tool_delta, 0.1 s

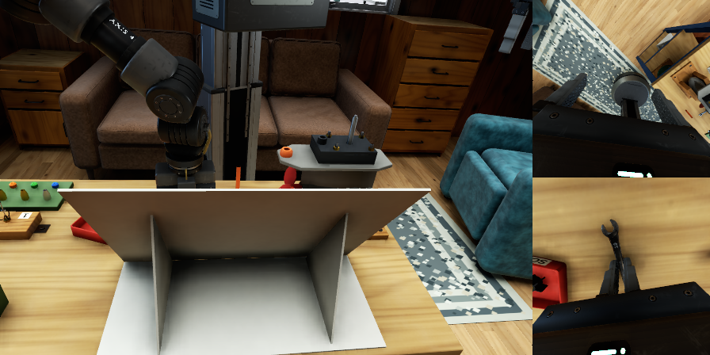R -127 472 572, 0 100 0, 97 0 24, 10. L 565 116 796, 0 100 0, -80 0 -61, 110. Base. Camera 484, 4 54 84, 100 -8 0

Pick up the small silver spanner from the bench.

R501508467500500492490 L500500500 B500500500
